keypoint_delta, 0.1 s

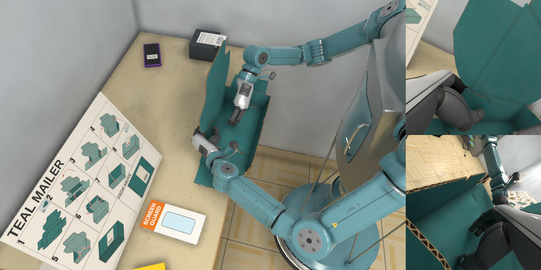R 115 832 738, -27 96 4, -24 -3 -97, 50, tips 15 14 124, 21 79 125, 4 79 125. L 27 808 663, 30 26 92, 95 1 -31, 7, tips 16 -33 122, 19 -56 123, 5 -55 124. Base. Camera 1630, 0 79 62, 100 0 0

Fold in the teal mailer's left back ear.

R500511503503501501500499493t503499501i500501500m500500500 L500502501504499499496499502t500503500i500497500m500496500 B500500500
